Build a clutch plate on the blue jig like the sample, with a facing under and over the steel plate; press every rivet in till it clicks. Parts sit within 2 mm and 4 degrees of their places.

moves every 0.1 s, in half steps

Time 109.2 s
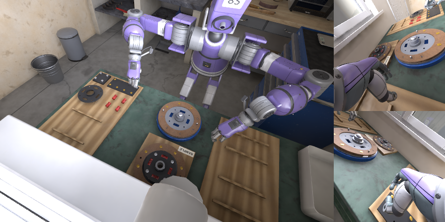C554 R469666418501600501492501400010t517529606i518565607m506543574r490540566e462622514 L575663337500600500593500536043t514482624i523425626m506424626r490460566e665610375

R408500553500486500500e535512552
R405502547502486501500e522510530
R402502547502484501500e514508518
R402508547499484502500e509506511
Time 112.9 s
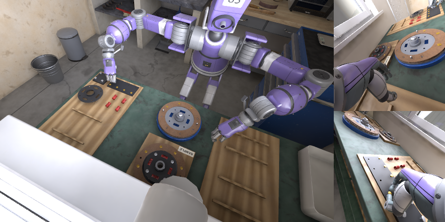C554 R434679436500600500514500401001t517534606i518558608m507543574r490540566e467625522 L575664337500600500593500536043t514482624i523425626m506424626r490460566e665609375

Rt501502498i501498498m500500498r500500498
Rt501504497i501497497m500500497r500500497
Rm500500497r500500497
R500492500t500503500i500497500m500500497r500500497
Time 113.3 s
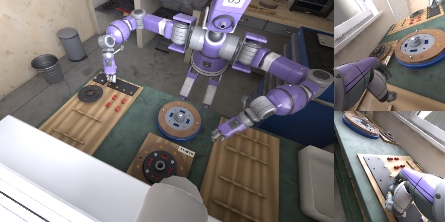C554 R434679436500600500514500401000t518535605i519557606m507544571r490540563e467625522 L575664337500600500593500536043t514482624i523425626m506424626r490460566e665609375

R499484502t500502500m500500497r500500497
R499472502t500502500m500500497
R500462500t500503499i500497499m500500497r500501498
R501444498e500502500
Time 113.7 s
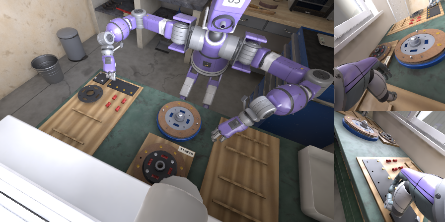C554 R434674436500600500514500401000t518535606i519556608m507544568r490540560e467624522 L575664337500600500593500536043t514482624i523425626m506424626r490460566e665609375

R507430495e495502493
R529428483e494498492
R556440467e492492491
R576466455e492492491
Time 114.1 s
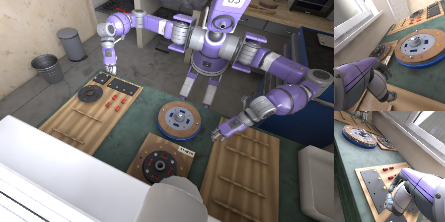C554 R440660433500600500514500401000t518535606i519556608m507544567r490541559e466624521 L575664337500600500593500536043t514482624i523425626m506424626r490460566e665609375

R589486447501498498500e489494485
R591498444501496498500e485494481
R593500443500496500500e480490472
R595502443e476488463
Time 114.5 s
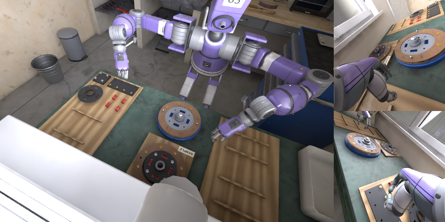C554 R458658422500600501516501401000t518535606i519556608m507544567r490541559e463622517 L575664337500600500593500536043t514482624i523425626m506424626r490460566e665609375

R594500444500498500500
R591500444500498500500
R591500444500496500500
R594500444
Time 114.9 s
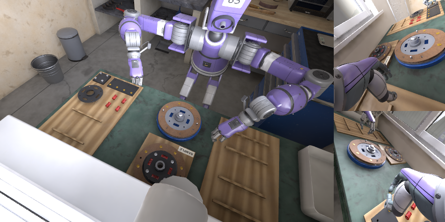C554 R478658410499600501518501402000t518535606i519556608m507544567r490541559e457619505 L575663337500600500593500536043t514482624i523425626m506424626r490460566e665609375

R594500444
R594500444501498498500
R591500444
R594500444498496499500e485472383
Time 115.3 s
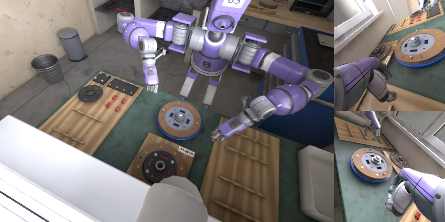C554 R497658399499600502519502402000t518535606i519556608m507544567r490541559e451615484 L575663337500600500593500536043t514482624i523425626m506424626r490460566e665609375

R592500447e499470382
R593500446500498500500e509470375
R593502443501498498500e520474371
R593500443500498500500e530480375 Le498502499
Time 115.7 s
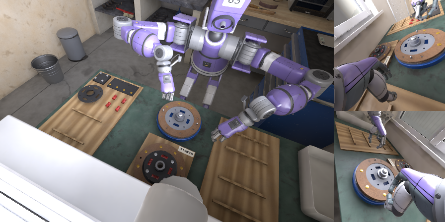C554 R517659387500600502521502402000t518535606i519556608m507544567r490541559e453609458 L575664337500600500593500536043t514482624i523425626m506424626r490460566e665609375

R593498446500498500500e542484377
R593500446500496500500e552486383
R591500444e557488393
R594502444e564492397
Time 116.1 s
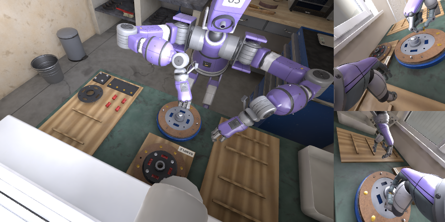C554 R536659376499600503523503403000t518535606i519556608m507544567r490541559e463606433 L575663337500600500593500536043t514482624i523425626m506424626r490460566e665609375

R590504449498498499500e571496410
R575518457
R552534468
R526540483
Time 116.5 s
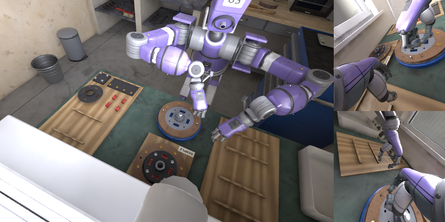C554 R551662367499600503524503403000t518535606i519556608m507544567r490541559e475607418 L575664337500600500593500536043t514482624i523425626m506424626r490460566e665609375

R512538492
R504528498
R500520500
R499516502
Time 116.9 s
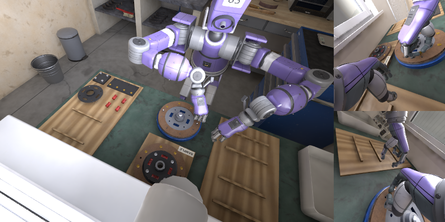C554 R553668365499600502524502403000t518535606i519556608m507544567r490541559e477611416 L575663337500600500593500536043t514482624i523425626m506424626r490460566e665609375

R499512502i501496498r500501500
hold
hold
hold
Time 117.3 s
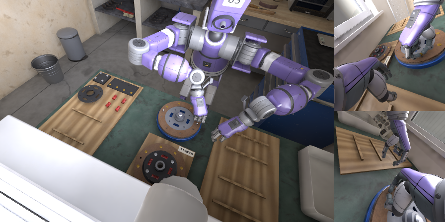C554 R553670366500600502524502403000t518535606i519556608m507544567r490542559e477612416 L575663337500600500593500536043t514482624i523425626m506424626r490460566e665609375

R500502500
R503506500
R503508500
R500508500
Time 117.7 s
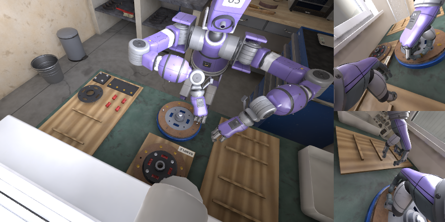C554 R553671366500600502524502403000t518535606i519556608m507544567r490542559e477613416 L575664337500600500593500536043t514482624i523425626m506424626r490460566e665609375

R500508500
R500508500
hold
hold
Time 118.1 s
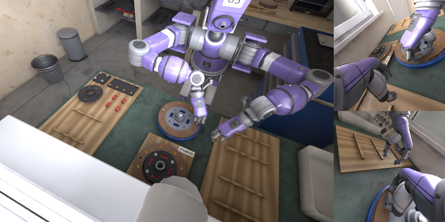C554 R553672366500600502524502403000t518535606i519556608m507544567r490542559e477614416 L575663337500600500593500536043t514482624i523425626m506424626r490460566e665609375

hold
Rt500502499i500498499
Rt500501500i500499500
Rt500499500i500501500
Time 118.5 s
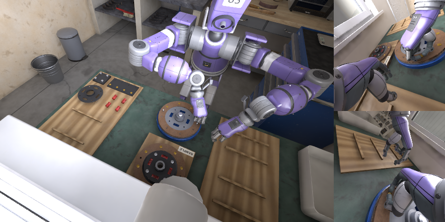C554 R553672366500600502524502403000t518535606i519556608m507544567r490542559e477614416 L575663337500600500593500536043t514482624i523425626m506424626r490460566e665609375

Rt500498500i500502500
Rt500497500i500503499
Rt500496500i500503500
Rt500495500i499507500m500500503r500499503
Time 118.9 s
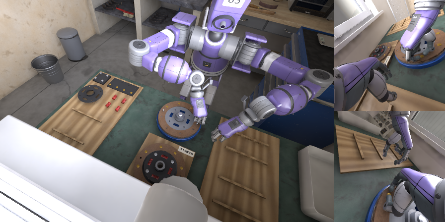C554 R553672366500600502524502403005t518531606i519559607m507544567r490542559e477614416 L575663337500600500593500536043t514482624i523425626m506424626r490460566e665609375

Rt500497500m500500505r500499505
Rm500500506r500499505
hold
R500496500m500500503r500499502
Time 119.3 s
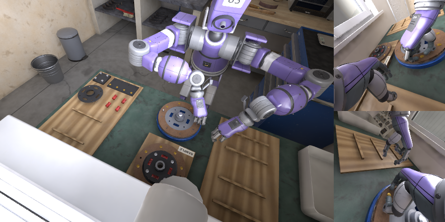C554 R553672366500600502524502403010t518529606i518564608m507543573r490541565e477614416 L575664337500600500593500536043t514482624i523425626m506424626r490460566e665609375

R500486500
R497474503r500500501e499474504
R493464505e495468509
R478458510e480470523
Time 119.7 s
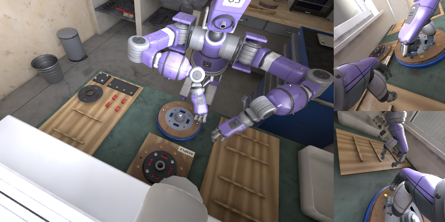C554 R552666366499600502524502403010t518529606i518564608m507543574r490540566e476610417 L575663337500600500593500536043t514482624i523425626m506424626r490460566e665609375

R452458522
R427466534
R408482544
R401496549500502500500
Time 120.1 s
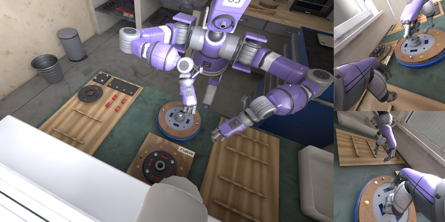C554 R537660374500600502524502403010t518529606i518564608m507543574r490540566e466607429 L575664337500600500593500536043t514482624i523425626m506424626r490460566e665609375

R397500551500504500500e438508610
R397500551500504500500e445506617
R395500549500504500500
R398502549
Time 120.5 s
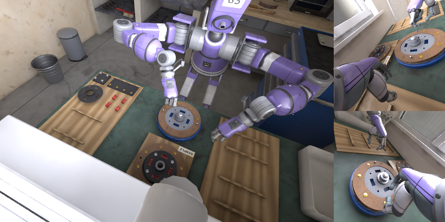C554 R515661384500600501521501402010t518529606i518564608m507543574r490540566e454610454 L575664337500600500593500536043t514482624i523425626m506424626r490460566e665609375

R397498548500504500500
R398500549
R395502549502504501500
R395500549
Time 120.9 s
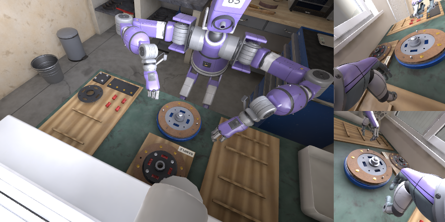C554 R494661394500600501519501402010t518529606i518564608m507543574r490540566e451615479 L575663337500600500593500536043t514482624i523425626m506424626r490460566e665609375

R398500549500504500500
R398500549
R397502551499504502500
R402514547
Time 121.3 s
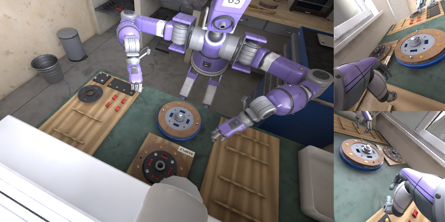C554 R473661404500600500516500401010t518529606i518564608m507543574r490540566e455618499 L575663337500600500593500536043t514482624i523425626m506424626r490460566e665609375

R415540540500502500500
R435558531500504500500
R466562518
R489550506
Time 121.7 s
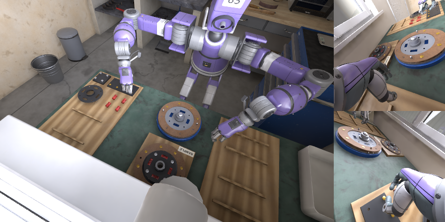C554 R462672410501600500515500401010t518529606i518564608m507543574r490540566e458619507 L575663337500600500593500536043t514482624i523425626m506424626r490460566e665609375

R498538499 L500500500
R501526498
hold
R500502500
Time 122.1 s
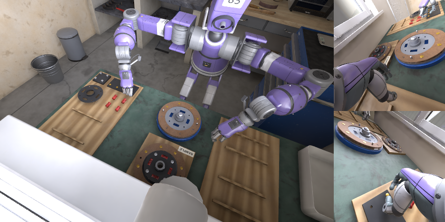C554 R462676410500600500515500401010t518529606i518564608m507543574r490540566e458619507 L575663337500600500593500536043t514482624i523425626m506424626r490460566e665609375

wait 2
R502506501500502500500
R502514501
R502516501
R500512500
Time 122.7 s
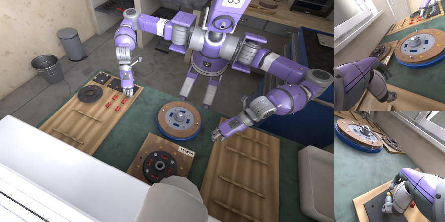C554 R462678410500600500514500401010t518529606i518564608m507543574r490540566e458619507 L575663337500600500593500536043t514482624i523425626m506424626r490460566e665609375

hold
hold
hold
Rt500505500i500495500
hold
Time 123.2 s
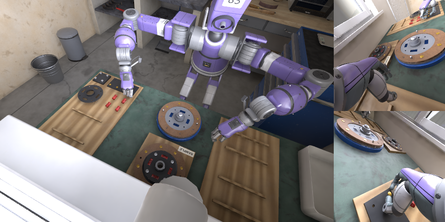C554 R462679410500600500514500401009t518530606i518563608m507543574r490540566e458619507 L575663337500600500593500536043t514482624i523425626m506424626r490460566e665609375

Ri501495500
Rt500502500i501495500
Ri501495500
Ri499500500
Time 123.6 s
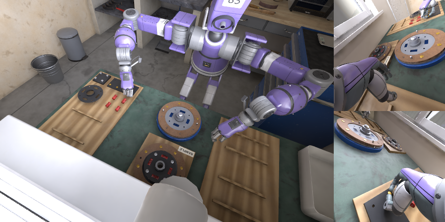C554 R462679410500600500514500401002t518534606i519557608m507543574r490540566e458619507 L575663337500600500593500536043t514482624i523425626m506424626r490460566e665609375

Rt500500499i500499499m500500499
Rt500503498i500497498m500500497r500500497
Ri501495498
Rt500504498i501494498m500500497r500500497
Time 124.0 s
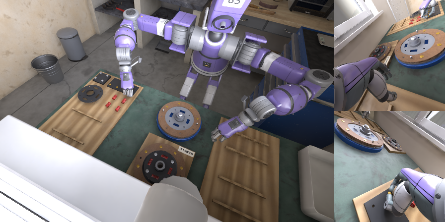C554 R462679410500600500514500401001t518534606i519557607m507543572r490540564e458619507 L575664337500600500593500536043t514482624i523425626m506424626r490460566e665609375

R500496503t501503499i501496499m500500497r500500497
R500490503t500503499m500500497
R499480502m500500497r500500497
R500466500m500500497r500501498
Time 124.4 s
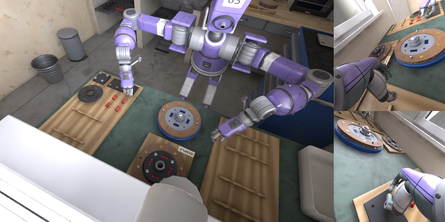C554 R462677410500600500514500401000t518535606i519556608m507544568r490540560e458619507 L575664337500600500593500536043t514482624i523425626m506424626r490460566e665609375

R501452498t500504499i500496498m500501498
R501436498
R515430489
R538432472502498501500
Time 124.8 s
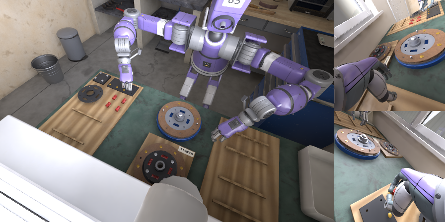C554 R463665409500600500514500401000t517535606i519556608m507544566r490541559e458619507 L575663337500600500593500536043t514482624i523425626m506424626r490460566e665609375

R562450453502494501500
R577478443
R585496439501494498500
R587500438501494498500
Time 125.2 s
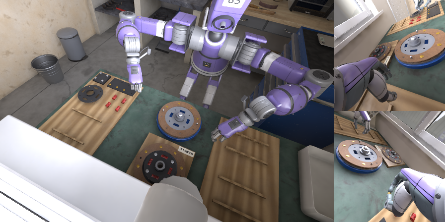C554 R478658398500600501517501401000t517535606i519556608m507544566r490541559e453617493 L575664337500600500593500536043t514482624i523425626m506424626r490460566e665609375

R587500438500494500500e482488405
R588500436500494500500e489484400
R588500436
R584502438500496500500
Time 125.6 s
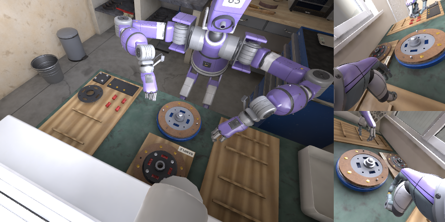C554 R496658386500600502521502402000t517535606i519556608m507544566r490541559e451615472 L575663337500600500593500536043t514482624i523425626m506424626r490460566e665609375

R588500436500494500500
R587500438500494500500e523488389
R588500436500494500500
R585498436
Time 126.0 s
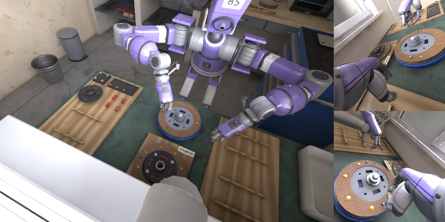C554 R514659372499600502525503403000t517535606i519556608m507544566r490541559e455613448 L575664337500600500593500536043t514482624i523425626m506424626r490460566e665610375

R587498438498496499500
R585500439498494499500
R587500438500494500500e559490411
R587502438500494500500e563492417
